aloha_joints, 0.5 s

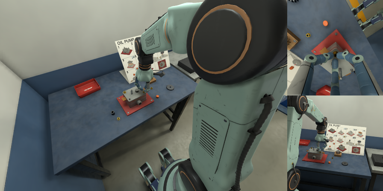R joints 11 4 105 3 59 -123, 409 -74 110, 1 1 -100, -35 94 0, 10, tips 0 -13 144, 11 7 145, -12 7 145. Torso joints 157. Camera 47 167 554, 55 -36 -76, -55 -84 0
[0.187, 0.070, 1.841, 0.050, 1.032, -2.140, 0.07, 0.000, -0.013, 0.144, 0.011, 0.007, 0.145, -0.012, 0.007, 0.145, 0.157]

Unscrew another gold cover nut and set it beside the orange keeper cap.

[0.190, 0.067, 1.826, 0.052, 1.056, -1.051, 0.14, 0.000, -0.018, 0.146, 0.015, 0.009, 0.147, -0.016, 0.009, 0.147, 0.157]
